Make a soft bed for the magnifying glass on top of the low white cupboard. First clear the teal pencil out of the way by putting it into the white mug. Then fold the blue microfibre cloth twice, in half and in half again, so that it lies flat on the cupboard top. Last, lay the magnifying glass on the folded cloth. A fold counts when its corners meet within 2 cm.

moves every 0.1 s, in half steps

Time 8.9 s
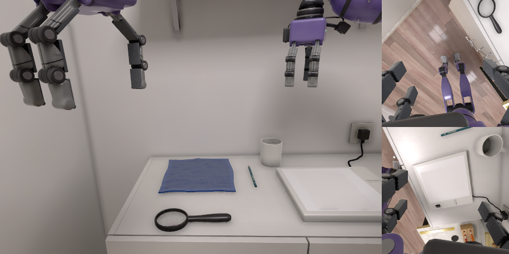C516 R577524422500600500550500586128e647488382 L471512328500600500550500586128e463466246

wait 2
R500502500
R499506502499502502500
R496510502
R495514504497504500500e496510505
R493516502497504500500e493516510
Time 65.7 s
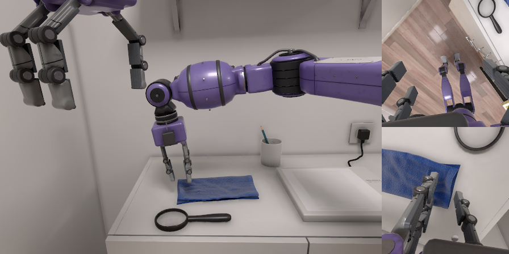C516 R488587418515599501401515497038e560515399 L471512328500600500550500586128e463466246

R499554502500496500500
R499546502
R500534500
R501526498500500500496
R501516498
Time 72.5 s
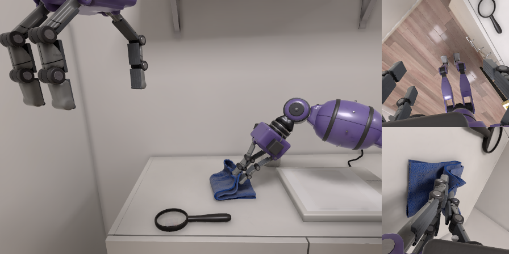C516 R533590421433574497426433496003e644559376 L471512328500600500550500586128e463466246

R508528499500500510500
R506518499500500507507
R500506500
R494498501500500500518
R490492500
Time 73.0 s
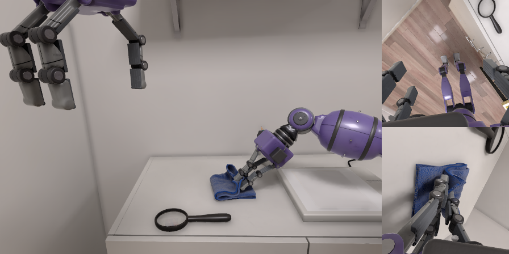C516 R534594421429570497430429497003e644563373 L471512328500600500550500586128e463466246

R491490498500500500525
R497492500
R504492501
R522492501
R536488502500500497500
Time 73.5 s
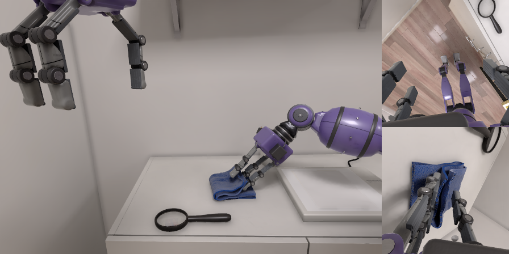C516 R535592421429571497429429496028e645562373 L471512328500600500550500586128e463466246

R536480502500500493500
R529472502502500484500
R517464500502500474500
R507456500501500468500
R503454500501500466500
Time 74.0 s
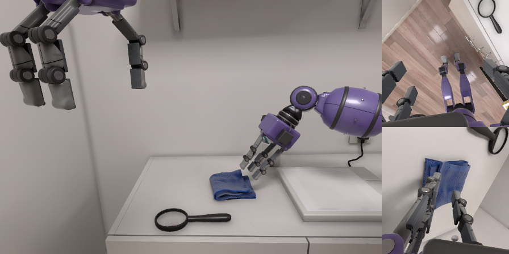C516 R542583422443582498418443496028e647549379 L471512328500600500550500586128e463466246

R503454500501500466500
R502464501501500476500
R502478501500500483500
R502490501
hold
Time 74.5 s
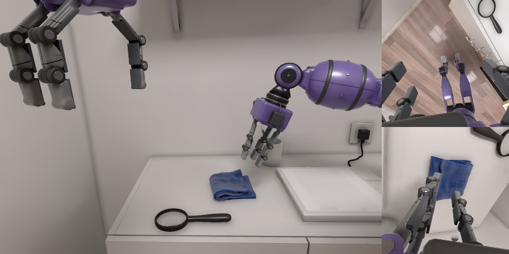C516 R542575422462592499408462496028e641534388 L471512328500600500550500586128e463466246

hold
R498502499496508499500
R498502499492520497500
R497500498486538495500
R495500496480554493503
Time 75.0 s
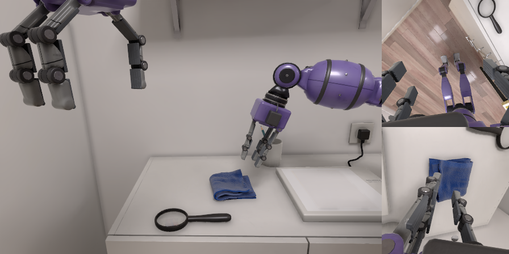C516 R542575421464593499408464513028e641533389 L471512328500600500550500586128e463466246

R494500495477570490500
R494500495474580488500
R492500494474584488500
R492502494474586488500
R494504495476586489500
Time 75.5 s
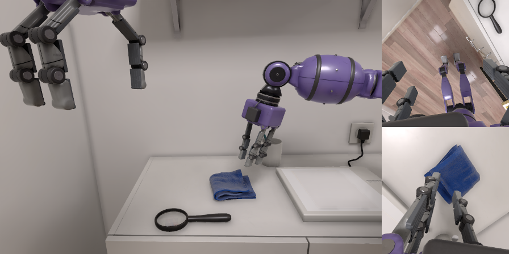C516 R540575420474596500442484580031e635526393 L471512328500600500550500586128e463466246

R494506495478586489500
R492506494481588488500
R492506494483588490500
R492508494486588489500
R494510495486588489500e476460512
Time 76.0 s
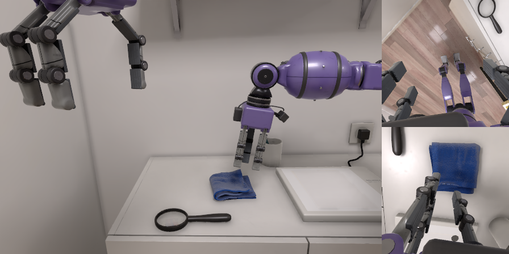C516 R538577418485599501522503598031e629518396 L471512328500600500550500586128e463466246

R494510495487588490500e474466511
R492510494490588490500
R492512494493588490500
R494514495494588491500
R492512497496580492500
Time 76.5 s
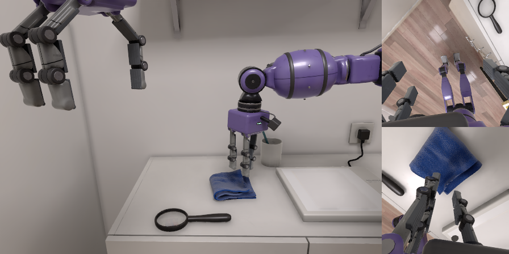C516 R536581417495600501588504547031e621513399 L471512328500600500550500586128e463466246

R494512495496566492500
R495508496498546493500
R497506498500528497500
R500502500500514500500
hold
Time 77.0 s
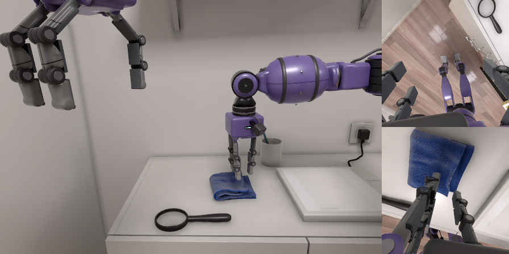C516 R535583416500600500600500509031e618517400 L471512328500600500550500586128e463466245

hold
hold
R500510500
R500524500
R500538500
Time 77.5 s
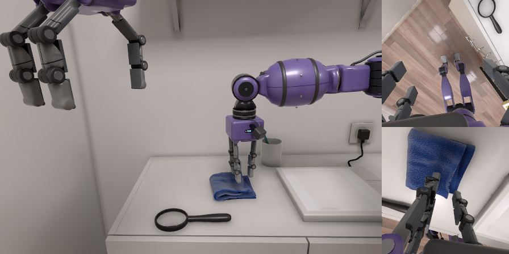C516 R535586416500600500600500509031e618518400 L471512328500600500550500586128e463466245

R498544499
R500540500
R500530500
R500520500
R498514499500500500490
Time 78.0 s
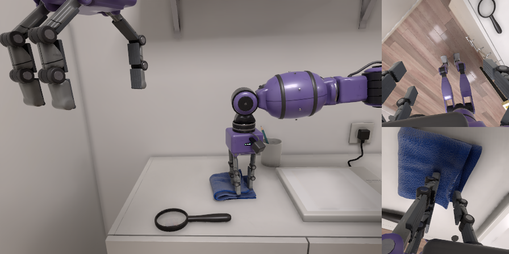C516 R535595416500600500600500509031e617524400 L471512328500600500550500586128e463466245

R494508498
R491502498500500500481
R490498500
R491500498500500500490
R491500498500500500476
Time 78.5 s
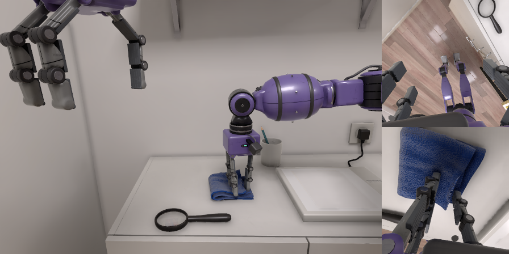C516 R533595416500600500600500509031e615526400 L471512328500600500550500586128e463466245

R490500500500500500469
R493500500
R496500499
R497494500
R500490500
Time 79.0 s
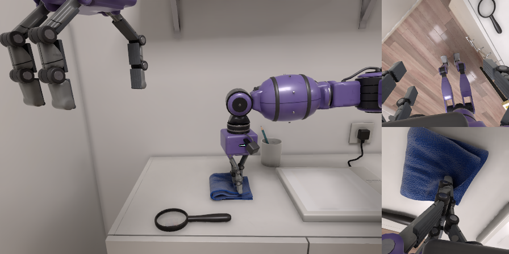C516 R531595416500600500600500509000e614528400 L471512328500600500550500586128e463466245

R503484502500500503500
R508482503500500510500
R514486505498502519500
R518494506496504525500
R520498507496502529500e567484477
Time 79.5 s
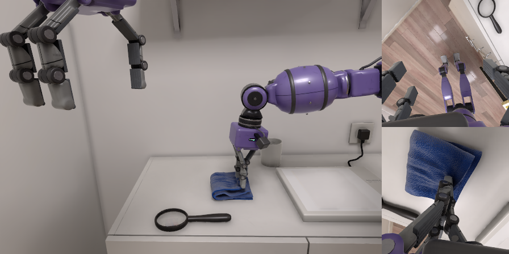C516 R534591417484599498598516508000e623520398 L471512328500600500550500586128e463466245

R520500507498502529500e569530471
R517506508499504522500
R512510507499502514500
R505512504500500507500
R502510501
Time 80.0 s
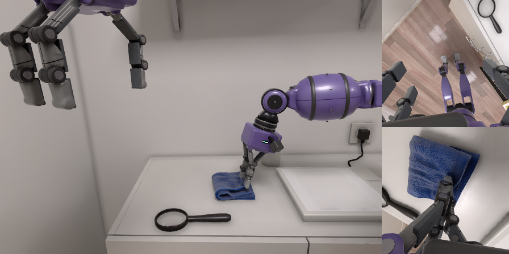C516 R537593419469595498595531506000e636527392 L471512328500600500550500586128e463466246

R500506500
hold
hold
hold
R500500497
R499500494500500500510
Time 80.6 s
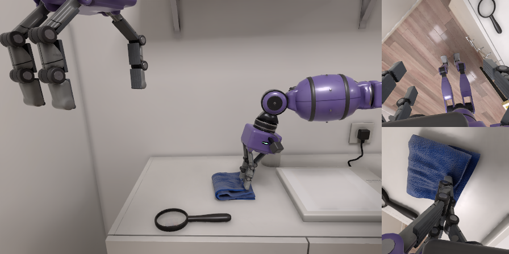C516 R537594418469595498595531506000e636527392 L471512328500600500550500586128e463466246

R495498494
R492498494500502500521
R491496496
R490496497500500500528
R492496501
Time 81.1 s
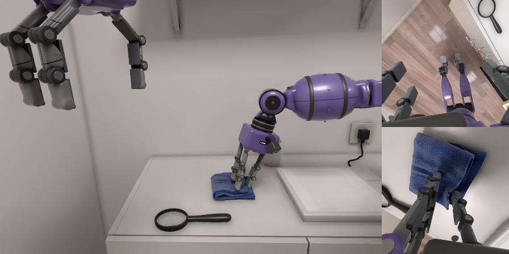C516 R535593417469595498595531506028e634527393 L471512328500600500550500586128e463466246

R499496502
R512494501
R524490501
R529486502501498496500
R526482502502496491500
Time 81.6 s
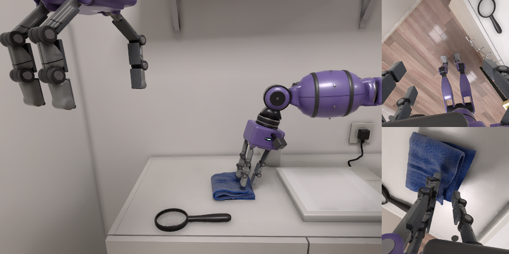C516 R540590417471596498596529507028e637526392 L471512328500600500550500586128e463466246

R514474501500494483500
R506468499502492474500
R497462500503490470500
R497464500503490470500
R497472500504492478500
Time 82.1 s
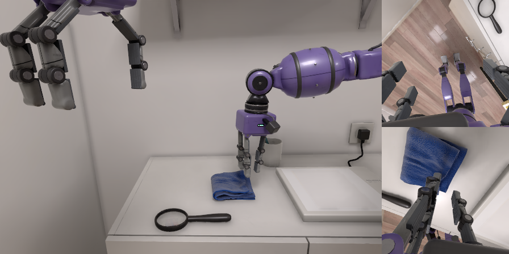C516 R541581417496600499599505515028e626509397 L471512328500600500550500586128e463466246

R500480500504496485500e468456506
R502490501500498493500e483476502
hold
hold
hold
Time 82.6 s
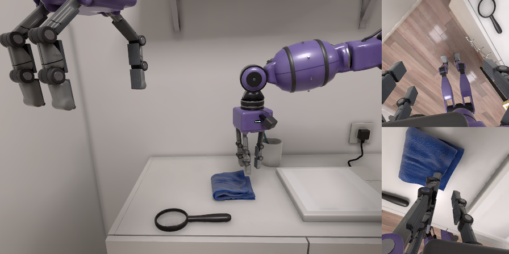C516 R541579418500600500599500516028e621502397 L471512328500600500550500586128e463466246

R492500491500490500500
R479498482500476500504
R461496469500458500500
R445496457500440500509
R430498443500424500500
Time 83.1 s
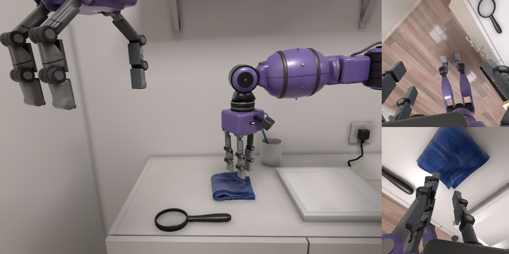C516 R531578409500600500585500553037e616513400 L471512328500600500550500586128e463466246

R419502435500414500508
R417508431500410500500
R419512432502412501500
R425516439500420503500
R438516449499432502500
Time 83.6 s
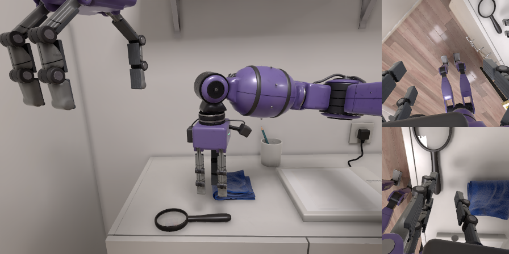C516 R509582391500600500519500598040e594532402 L471512328500600500550500586128e463466246

R456512465500452500500
R476508479500470500500
R490504490499486502500
R497502498
hold
hold
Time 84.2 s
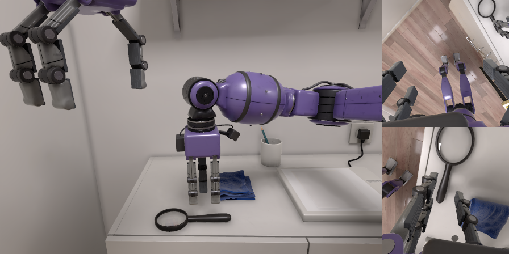C516 R504583387500600500500500600040e586536401 L471512328500600500550500586128e463466246

R500510500
R500522500
R502540501500502500500
R502554501
R503556500
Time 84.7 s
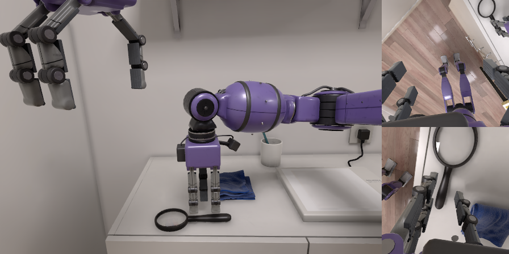C516 R505591387500600500501500600040e587539401 L471512328500600500550500586128e463466246

R503548500
R500534500
R500522500500502500460
R500512500
R500506500
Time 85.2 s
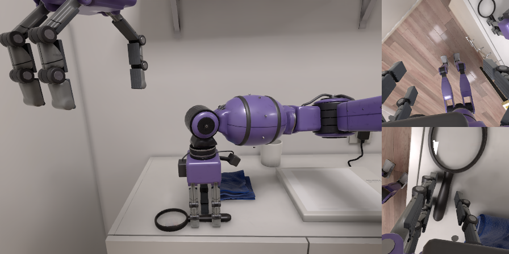C516 R505600387500600500502500600040e588543400 L471512328500600500550500586128e463466246

hold
R498500499
R497498500
R497496500
R498482499
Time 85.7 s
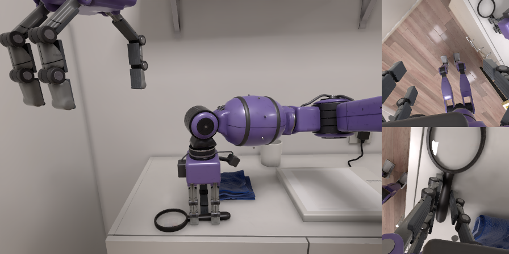C516 R504600387500600500502500600021e587543399 L471512328500600500550500586128e463466246

R500466500
R502448501502498501500
R503436502500496500500
R504436511500484500500
R506446522500470500500
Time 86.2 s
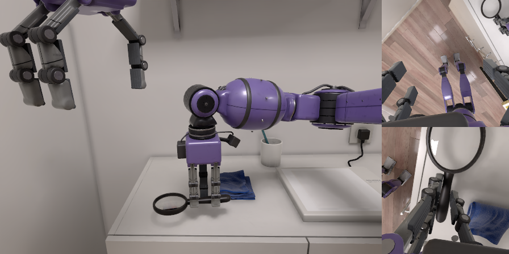C516 R505586388501600500495500600020e587537401 L471512328500600500550500586128e463466246

R511462536500456500500
R514476545500444500500
R516482549499438502500
R514484548500434503500
R513484550502434501500
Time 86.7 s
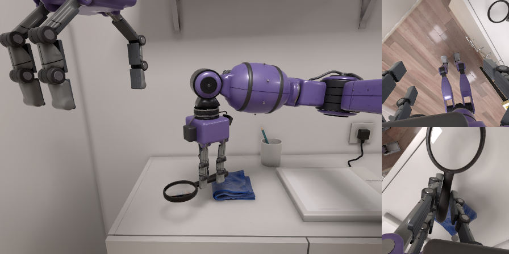C516 R509579400500600500444500583020e592529403 L471512328500600500550500586128e463466245

R515484551503434500500
R516486549502434501500
R516492549502434501500
R515498551500432500500
R515504551500432500500
